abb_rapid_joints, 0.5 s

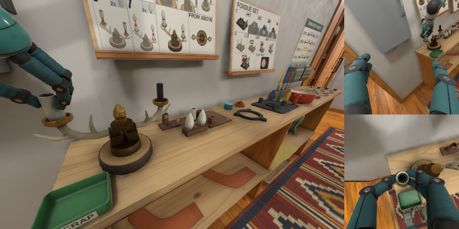R joints 118 23 -94 96 -102 80 23, 475 55 1009, 52 -13 -84, -22 -97 2, 18, tips 0 -17 145, 12 18 146, -12 18 146. L joints -4 31 99 133 -58 104 -131, 169 443 1155, 88 -43 -20, -47 -78 -41, 126, tips 0 75 145, 12 -74 147, -12 -74 147. Torso joints 482. Base. Head -29 25. Camera 188 -45 1071, 79 -45 -42, -49 -87 0
T_ROB_R: MoveAbsJ [117.9,23.4,-94.4,96.5,-102.3,80.2,22.6], vmax, fine, tool0;
T_ROB_R: g_MoveTo 18.4;
T_ROB_R: Set_thumb [0.0,-17.4,145.4];
T_ROB_R: Set_index [11.5,17.9,146.0];
T_ROB_R: Set_middle [-11.5,18.3,146.3];
T_ROB_L: MoveAbsJ [-3.7,31.4,98.6,132.6,-58.3,103.8,-131.2], vmax, fine, tool0;
T_ROB_L: g_MoveTo 126.1;
T_ROB_L: Set_thumb [0.0,75.1,145.5];
T_ROB_L: Set_index [11.5,-74.1,146.5];
T_ROB_L: Set_middle [-11.5,-74.1,146.5];
Set_torso [482.4];
Set_base [0.0,0.0,0.0];
Set_head [-29.4,24.7];

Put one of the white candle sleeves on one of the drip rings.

T_ROB_R: MoveAbsJ [117.5,23.6,-94.4,96.5,-102.3,79.9,22.5], vmax, fine, tool0;
T_ROB_R: g_MoveTo 32.6;
T_ROB_R: Set_thumb [0.0,-26.8,145.6];
T_ROB_R: Set_index [11.5,24.7,146.1];
T_ROB_R: Set_middle [-11.5,25.1,146.3];
Set_base [0.0,-0.2,0.0];
